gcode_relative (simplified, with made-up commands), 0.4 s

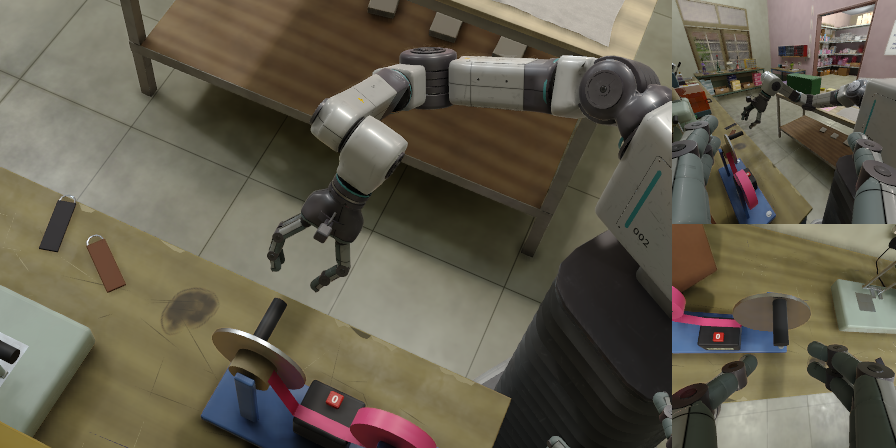R 570 -303 1256, 60 11 -79, 52 -81 28, 50, tips 0 -36 145, 12 32 146, -12 32 146. L 429 160 1505, -11 -98 -17, -99 12 -7, 126, tips 0 75 145, 12 -74 147, -12 -74 147. Camera 893 243 2498, -29 -41 -86, -85 52 4

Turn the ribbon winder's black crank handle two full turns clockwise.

T1 G91 G1 X14.8 Y3.2 Z-15.6 A-3.3 B2.3 C-0.7 S50.1
T1 M100 (index) 0.0 2.6 0.7
T1 M100 (middle) 0.0 2.6 0.7
T2 G91 G1 X0.0 Y0.8 Z0.0
